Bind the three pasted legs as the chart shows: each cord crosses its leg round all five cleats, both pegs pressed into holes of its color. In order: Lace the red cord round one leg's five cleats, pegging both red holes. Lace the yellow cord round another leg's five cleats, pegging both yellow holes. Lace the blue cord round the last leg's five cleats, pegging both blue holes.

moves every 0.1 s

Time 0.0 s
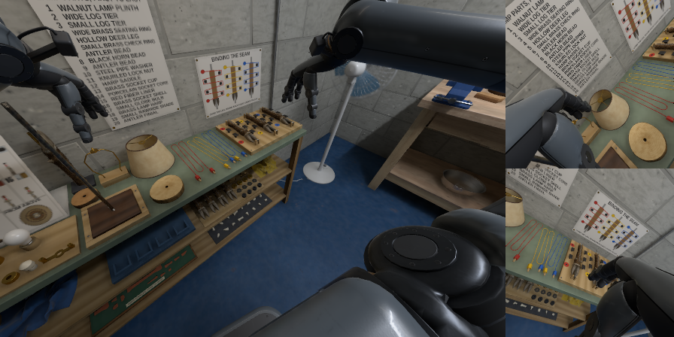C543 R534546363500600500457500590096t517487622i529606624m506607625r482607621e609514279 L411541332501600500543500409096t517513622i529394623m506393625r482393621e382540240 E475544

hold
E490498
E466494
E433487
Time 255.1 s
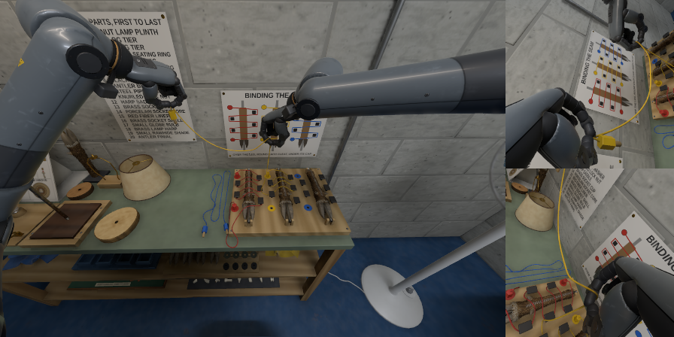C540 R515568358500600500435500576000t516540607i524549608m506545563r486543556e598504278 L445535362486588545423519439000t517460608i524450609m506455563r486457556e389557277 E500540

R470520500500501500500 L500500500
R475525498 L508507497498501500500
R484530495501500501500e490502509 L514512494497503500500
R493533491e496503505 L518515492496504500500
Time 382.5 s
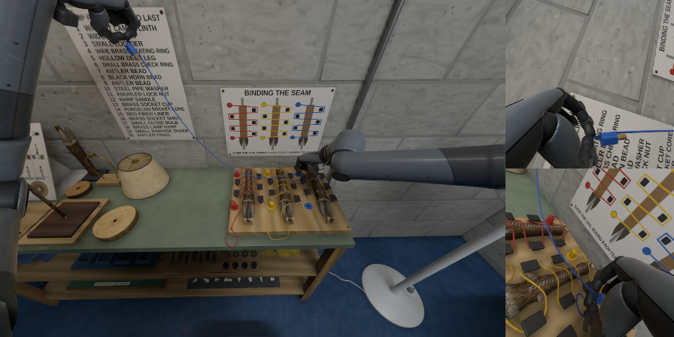C540 R549606363500600500452500588000t516542608i524549609m506545563r486543557e614526274 L421500379476574563443542429000t517461607i524451609m506455563r486457557e397547286 E500540

R533515497500499500500e508501488 L518510501497503499500
R535510500500499500500 L522513501497503499500
R536506502500499500500 L525515501496504500500
R540503503499499500500 L525516500496504500500
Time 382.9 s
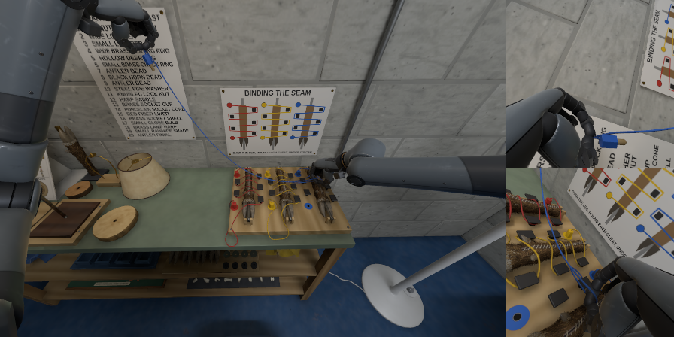C540 R566612362500600500451500587000t516542608i524549609m506545563r486543557e617526269 L432507379480578560440539430000t517461607i524451609m506455563r486457557e399549288 E500540

R543500504 L524514499496504499500
R544496504500499500500 L517511499497503499500
R542490505500498500500 L510505499
R527474508 L501500500
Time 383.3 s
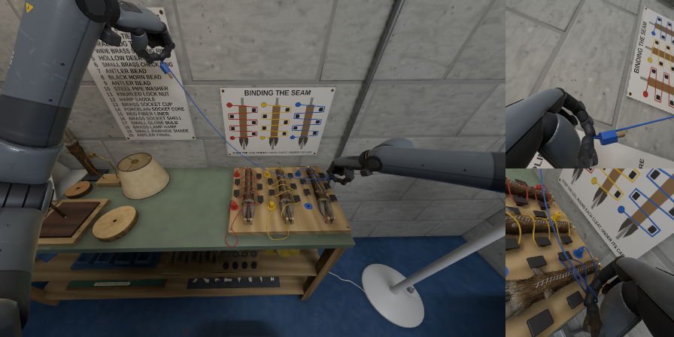C540 R584611364500600500449500586000t516542608i524549609m506545563r486543557e620527264 L440511379483580557438537431000t517461607i524451609m506455563r486457557e401551290 E500540

R509459509500498500500e498490497 L494496500501499500500
R497450509 L489494500
R492448509 L488494500501499500500
R491448509499499499500 L493496500501499500500
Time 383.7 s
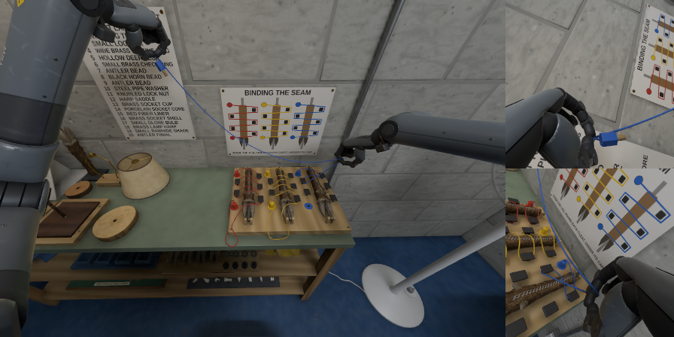C540 R586591368500600501448499585000t516542608i524549609m506545563r486543557e619523263 L436509379483580558438537431000t517461607i524451609m506455563r486457557e400550289 E500540

R491449509499498500500 L500499500
R491449510 L503502500
R491451509500499500500e491487508 L504503500
R492459507e491488507 L504502500499501500500
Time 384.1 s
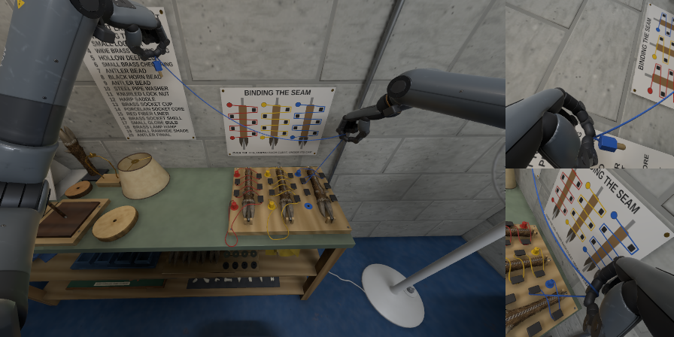C540 R582569372500600500446500584000t516542608i524549609m506545563r486543557e616518266 L437510379482579558439538430000t517461607i524451609m506455563r486457557e400550289 E500540

R494471505500499500500e493492506 L503501499
R497485503
L501500500
hold
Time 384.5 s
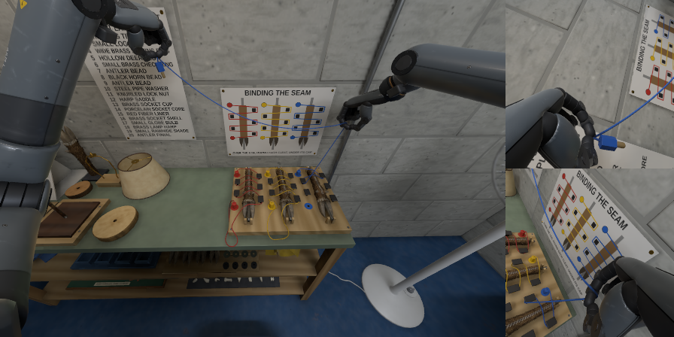C540 R580561374500600500446500584000t516542608i524549609m506545563r486543557e614516267 L437510379483580558438537431000t517461607i524451609m506455563r486457557e400550289 E500540

L500500500
hold
hold
hold
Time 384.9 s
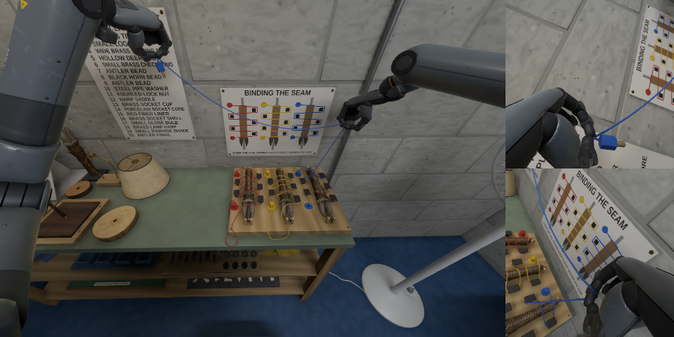C540 R580561374500600500446500584000t516542608i524549609m506545563r486543557e614516268 L438510379483580558438537431000t517461607i524451609m506455563r486457557e401550289 E500540

hold
hold
hold
hold
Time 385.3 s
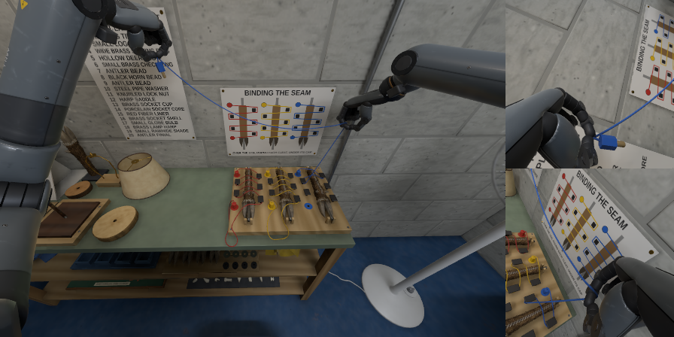C540 R580561374500600500446500584000t516542608i524549609m506545563r486543557e614516267 L438510379483580558438537431000t517461607i524451609m506455563r486457557e401550289 E500540

hold
hold
R500510500 L516510498498502500500
R500522500500499500500 L532519497495505500500
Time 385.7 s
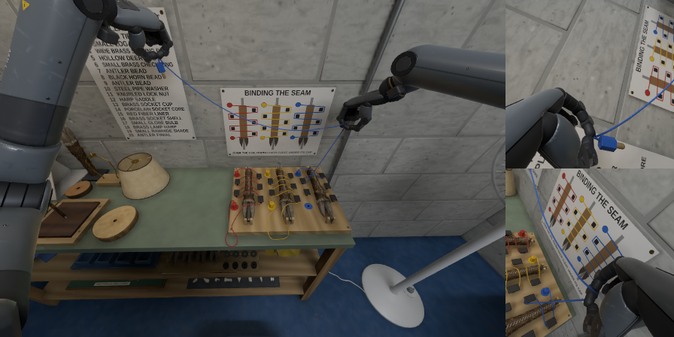C540 R580562374500600500446500584000t516542608i524549609m506545563r486543557e614517268 L438510379483580558438537431000t517461607i524451609m506455563r486457557e401551290 E500540

R501536501 L532519497495505500500
R502543501500499500500 L525514497496504500500
R502542497 L519512496497503500500
R502535492e505507497 L517511496497503500500
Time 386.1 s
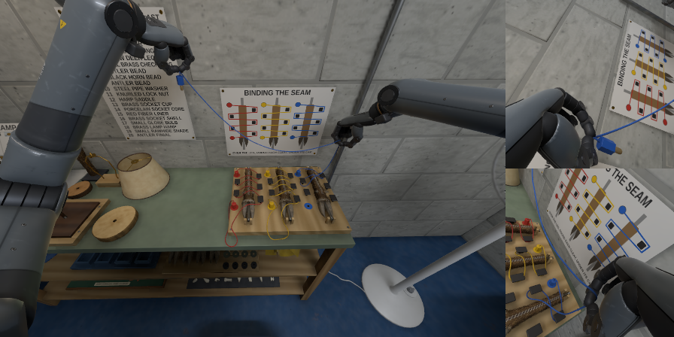C540 R581580373500600500444500583000t516542608i524549609m506545563r486543557e616521268 L452519377487584553433532433000t517461607i524451609m506455563r486457557e404553292 E500540

R503531486501499500500e506504492 L517511495497503500500
R504528482 L518510495497502500500
R504527479500499500500 L516509496497502500500
R503526478 L514508496498502500500
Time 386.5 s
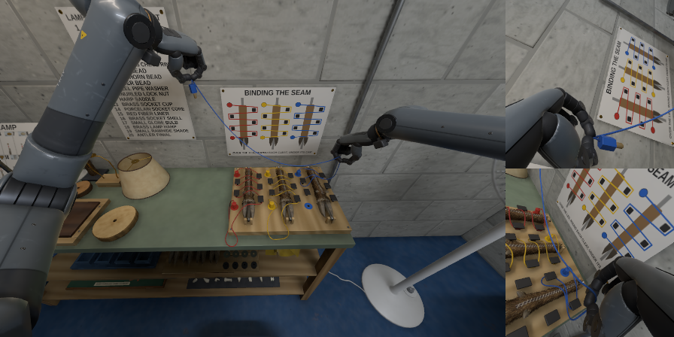C540 R582592366500600500443500582000t516542608i524549609m506545563r486543557e619523263 L459523376488586550431529434000t517461607i524451609m506455563r486457557e406555293 E500540

R500527478500499500500 L510507497498502500500
R497527479500499500500 L506505498
R492526481500499500500 L502500499
R487525483 L496497501
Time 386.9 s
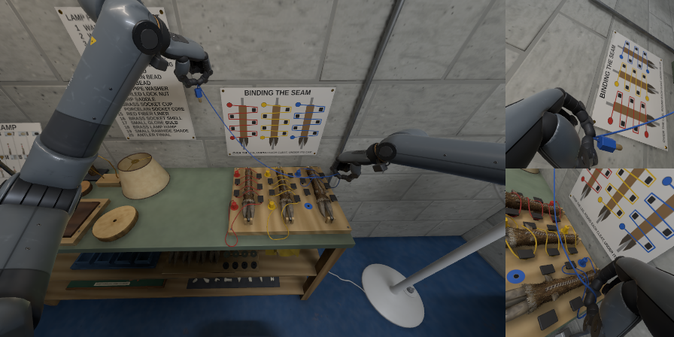C540 R581604357500600500442500581000t516542608i524549609m506545563r486543557e622525258 L462525375489587548430528435000t517461607i524451609m506455563r486457557e407555294 E500540

R479521489500499500500 L488493503502499500500
R473518493e496500511 L482489504503497500500
R468512497500499500500 L478487505503496500500
R465506500 L478487505504497500500
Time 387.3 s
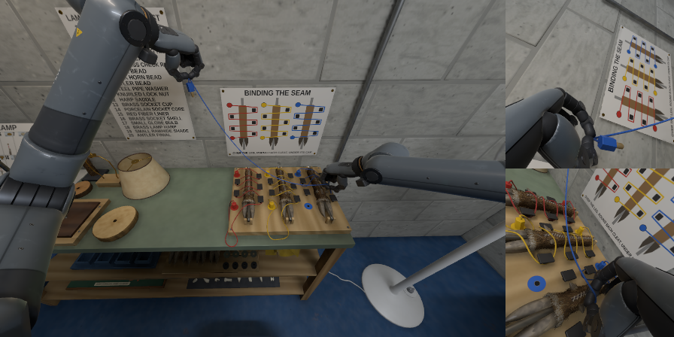C540 R570612354500600500441500581000t516542608i524549609m506545563r486543557e621526261 L456521377488585551432530433000t517461607i524451609m506455563r486457557e405554293 E500540

R461503501500499500500 L481488504504497500500
R458500502 L485490503503497500500
R457494504501499500500 L488492502
R461486505 L489494502501499500500
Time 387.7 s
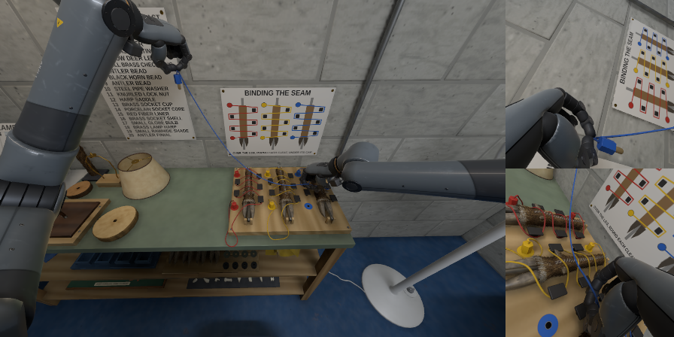C540 R552611354500600500440500580000t516542608i524549609m506545563r486543557e617527270 L449517378486583554434533432000t517461607i524451609m506455563r486457557e403552292 E500540

R475470506500498500500e491487508 L488493501502498500500
R490457507e494482499 L487492501503498500500
R498450507e497483494 L489492500502498500500
R501450507500499500500e498486493 L492494500501498500500
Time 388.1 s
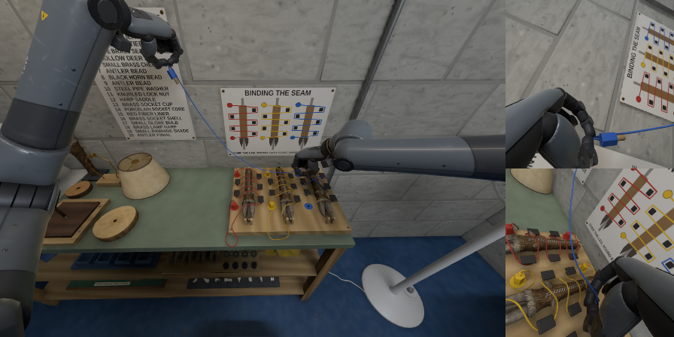C540 R546595357500600500438500579000t516542608i524549609m506545563r486543557e614521271 L443514379485581556436535431000t517461607i524451609m506455563r486457557e402552291 E500540

R502451508500498500500e497488495 L497498500
R501452508e496489497 L502502501500501500500
R501450508500499500500e495489499 L506504500499501500500
R501452508499498500500e495490501 L507504499499501500500
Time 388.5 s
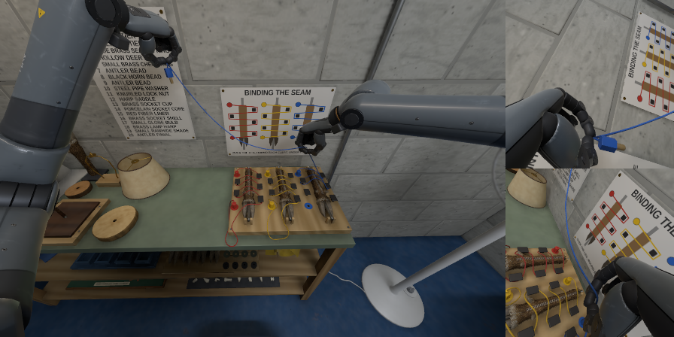C540 R546574361500600501437500578000t515542608i524549609m506545563r486543557e613515269 L444514379485582556436535431000t517461607i524451609m506455563r486457557e402551291 E500540

R501461506e495492502 L506503498
R500472504500499500500e496494502 L504502499
R500486502e497497501
R500495501
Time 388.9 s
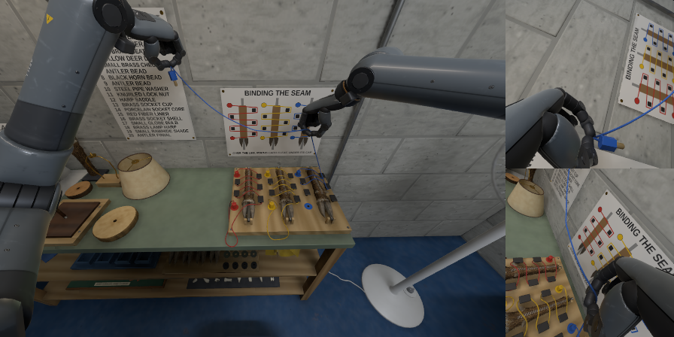C540 R546561363500600500436500576000t515542608i524549609m506545563r486543557e611513270 L445515379485582556436535432000t517461607i524451609m506455563r486457557e402552291 E500540

L500500500499500500500
hold
hold
hold
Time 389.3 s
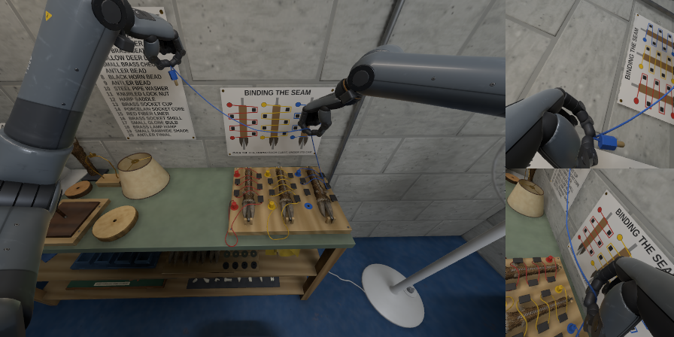C540 R546561363500600500436500577000t515542608i524549609m506545563r486543557e611513270 L445515379485582555436534431000t517461607i524451609m506455563r486457557e403552291 E500540

hold
hold
hold
hold
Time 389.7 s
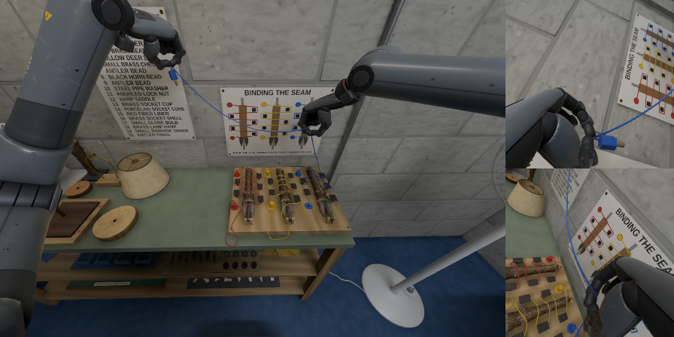C540 R546561363500600500436500577000t515542608i524549609m506545563r486543557e611513270 L445515379485582555436534431000t517461607i524451609m506455563r486457557e403552291 E500540

hold
hold
hold
hold
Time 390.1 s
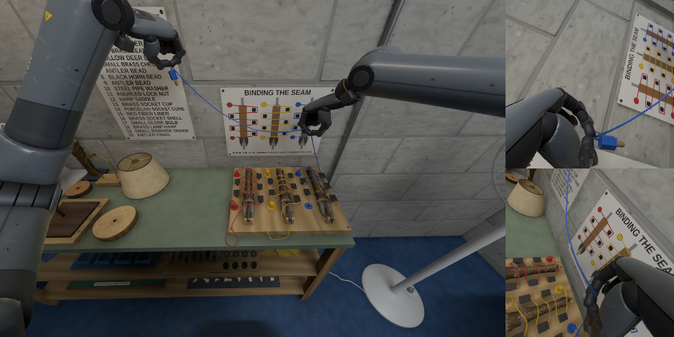C540 R546561363500600500436500577000t515542608i524549609m506545563r486543557e611513270 L445515379485582555436534431000t517461607i524451609m506455563r486457557e403552291 E500540

R500505500 L511506498499502500500
R500511501 L522513496497504500500
R501514501 L526516495496504500500
R501516501 L526515495496504500500
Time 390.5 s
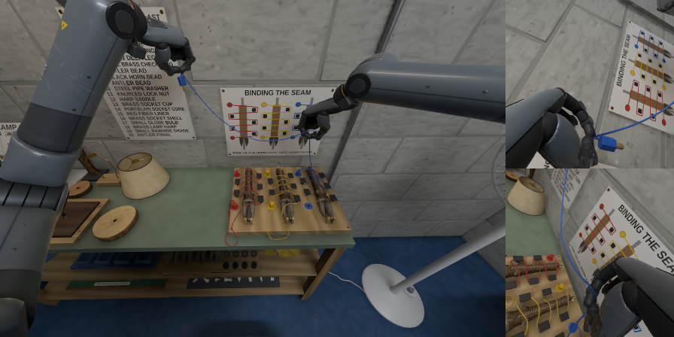C540 R546565364500600500436500577000t515542608i524549609m506545563r486543557e611514270 L453519377487584553433532433000t517461607i524451609m506455563r486457557e404554292 E500540

R500528501500499500500 L524514495496504500500
R499541501 L521513494496503500500
R499543498500499500500e502508504 L520513494496503500500
R498538494e502506502 L520513494496503500500
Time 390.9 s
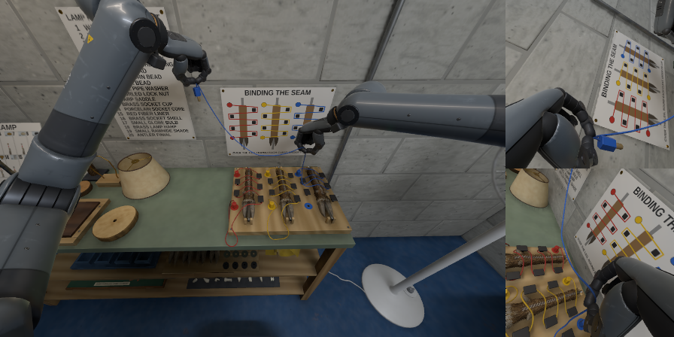C540 R546578364500600500435500576000t515542608i524549609m506545563r486543557e612517272 L461525375489587549430528434000t517461607i524451609m506455563r486457557e407555294 E500540

R497532487501499500500e504506498 L520512493497503500500
R497530481e507506494 L520512492497504501500
R498527478500499500500 L521513491496504501500
R500527477500499500500 L523514490496504500500
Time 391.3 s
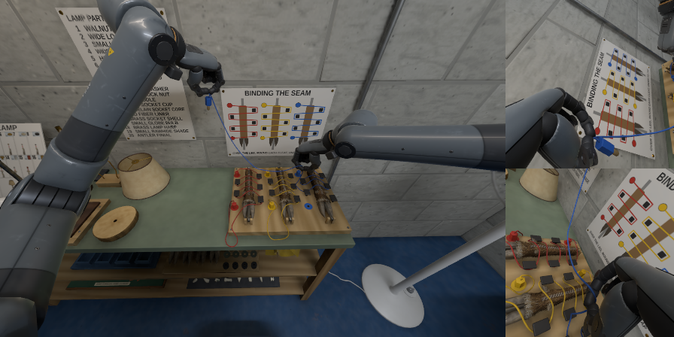C540 R545594356500600500434500575000t515542608i524549609m506545563r486543557e614520270 L472531372491589544426524437000t517461607i524451609m506455563r486457557e410557295 E500540

R502528478 L523515489496503500500
R505527479500499500500 L522514489496503501500
R514524481 L520513489496504501500
R522520485500499500500 L518512490497503501500
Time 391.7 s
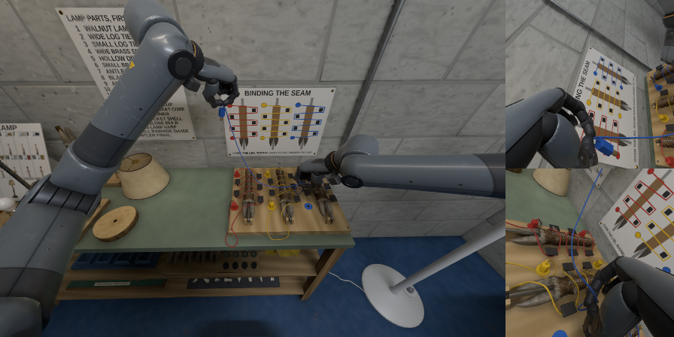C540 R547604348500600500433500574000t515542608i524549609m506545563r486543557e619524265 L480537367492591540423520439000t517461607i524451609m506455563r486457557e413560297 E500540

R529515490 L517512490497503500500
R533510495500499500500 L518512489496503500500
R535507499 L519513487496503501500
R535504501499499500500 L520514486496504501500
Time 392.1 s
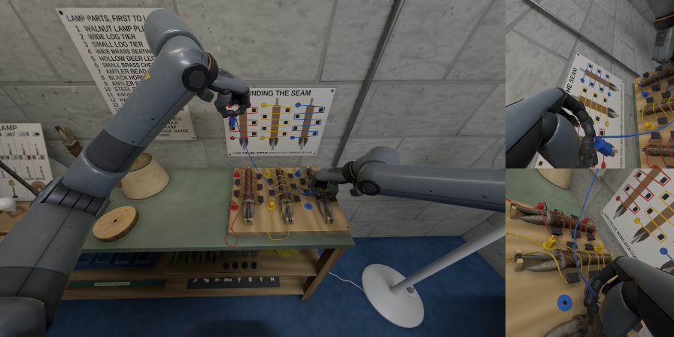C540 R562610344500600500432500573000t515542608i524549609m506545563r486543557e622526258 L489543362493593535420515442000t517461607i524451609m506455563r486457557e415561298 E500540

R538501503499498501500 L520514485496504501500
R541499506 L519514485496504501500
R543496507500499500500 L514510489497503501500
R542491507 L508506493
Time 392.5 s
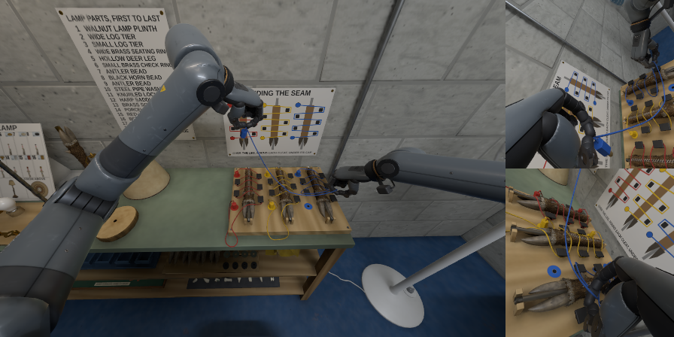C540 R577610346499600500431500572000t515542608i524549609m506545563r486543557e624527253 L497549356493595531417512446000t517461607i524451609m506455563r486457557e418563299 E500540

R529477508500498499500
R514463509 L499499500
R502454509500499500500e497490499 L498499501
R494451509500499500500 L500501499
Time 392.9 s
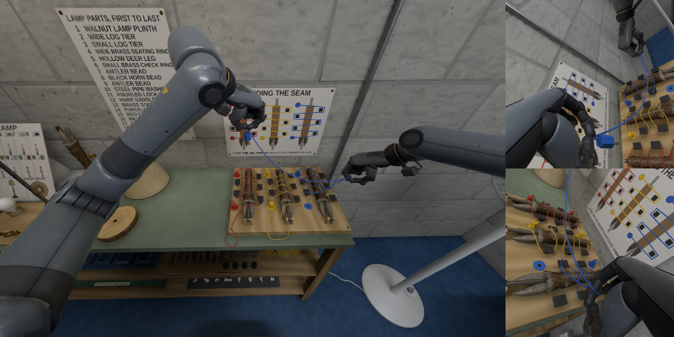C540 R587599350500600500429500571000t515542608i524549609m506545563r486543557e624524251 L498549355493595530416511446000t517461607i524451609m506455563r486457557e418564299 E500540

R491450509500498500500 L505504495499501500500
R492450509 L510506492498502501500
R492450509499499500500 L512508490498502501500
R492452508499499500500 L511508489498502501500
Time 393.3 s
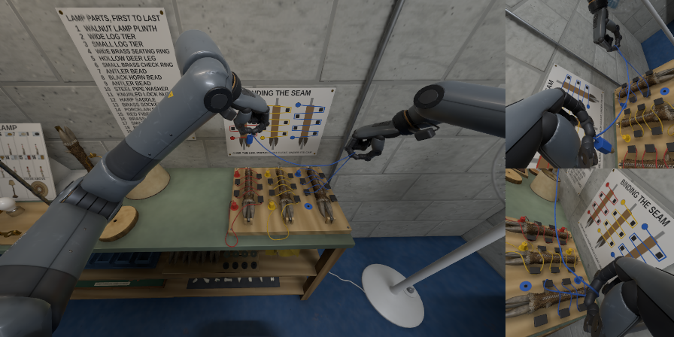C540 R584577354500600500428500569000t515542608i524549609m506545563r486543557e622521253 L501551353493596528415509448000t517461607i524451609m506455563r486457557e420564299 E500540

R493461507 L507507492498502501500
R495471505500499500500 L504504495
R497485503
L501500499
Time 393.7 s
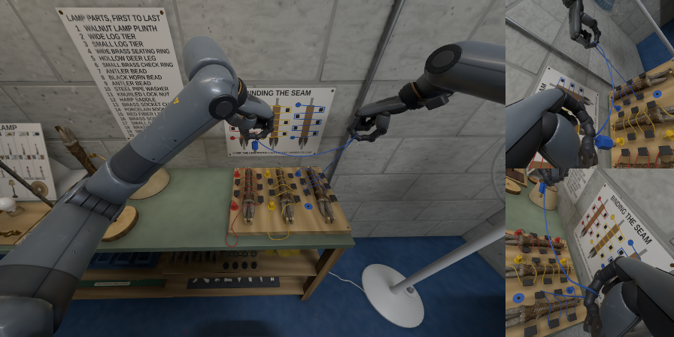C540 R582561357500600500427500568000t515542608i524549609m506545563r486543557e620519256 L503554350493596527414507449000t517461607i524451609m506455563r486457557e421565299 E500540

hold
hold
hold
hold
